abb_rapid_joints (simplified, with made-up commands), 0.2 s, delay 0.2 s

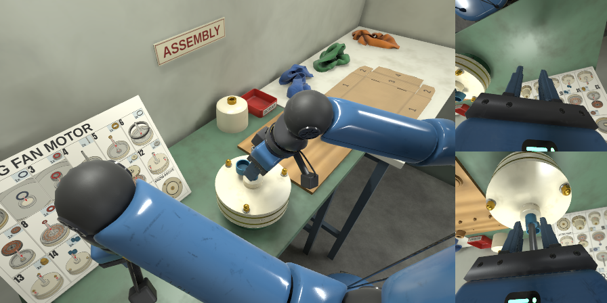R joints -45 4 105 -17 -91 42, 443 48 158, 42 0 -91, 0 100 0, 37. L joints 23 3 112 7 -111 -50, 441 340 176, 13 -7 -99, 50 87 0, 34. Torso joints 788. Base. Camera 198 373 618, 51 -49 -71, -72 -70 -3
T_ROB_R: MoveAbsJ [-44.5,4.3,104.6,-17.3,-90.5,41.6], v10, fine, tool0;
T_ROB_R: g_MoveTo 36.8;
T_ROB_L: MoveAbsJ [23.0,3.3,112.5,7.2,-110.6,-50.1], v10, fine, tool0;
T_ROB_L: g_MoveTo 33.8;
Set_torso [788.3];
Set_base [0.0,0.0,0.0];

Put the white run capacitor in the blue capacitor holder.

T_ROB_R: MoveAbsJ [-44.3,-2.2,116.1,-16.0,-96.9,40.0], v300, fine, tool0;
T_ROB_R: g_MoveTo 41.8;
T_ROB_L: MoveAbsJ [22.8,3.4,112.4,7.2,-110.5,-50.0], v10, fine, tool0;
Set_base [0.1,0.1,0.0];
